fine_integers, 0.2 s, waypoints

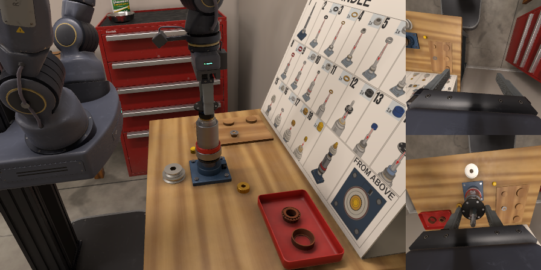R 415 -225 197, 0 0 -100, 1 100 0, 55. L 452 185 342, 0 0 -100, 0 100 0, 110. Base. Camera 337 -831 481, 9 85 -52, 99 -14 -5
41524,-22536,19679,-123,-31403,2,5465,45172,18451,34167,0,-31401,2,11000,0,0,0

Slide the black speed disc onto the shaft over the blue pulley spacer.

41488,-22586,19583,-122,-31409,-3,6765,45155,18450,34173,0,-31411,4,11000,2,4,3
